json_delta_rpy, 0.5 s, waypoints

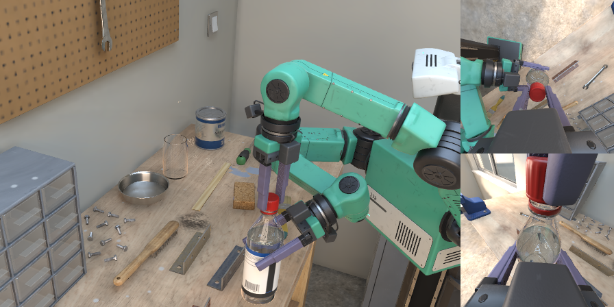R 483 3 177, 86 -7 -50, -8 -100 0, 64. L 463 7 302, 0 0 -100, 97 26 0, 33. Camera 856 663 799, -37 -80 -47, -92 39 6

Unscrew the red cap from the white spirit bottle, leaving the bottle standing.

{"right": {"position": {"x": -0.1, "y": 0.5, "z": 1.0}, "grip": 0.72}, "left": {"position": {"x": -0.3, "y": -0.7, "z": 5.0}, "rotation": {"roll": 0.0, "pitch": 0.0, "yaw": 9.9}, "grip": 0.00}}
